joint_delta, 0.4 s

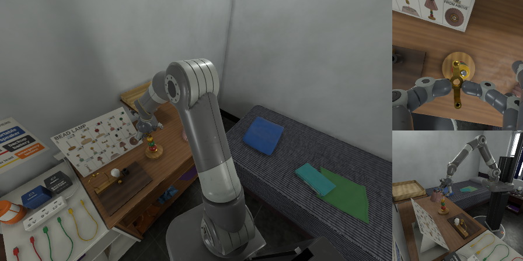R joints 2 31 16 103 -15 33 66, 679 138 984, 31 14 -94, 51 -86 4, 14, tips 0 -21 158, 30 95 176, 0 16 160, -30 95 175. Torso joints 780. Base. Camera 11 123 1649, 62 -29 -73, -43 -90 0

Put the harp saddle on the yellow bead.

R502535492475500489496486t500506497i500500500m500491495r500500500 B500500500
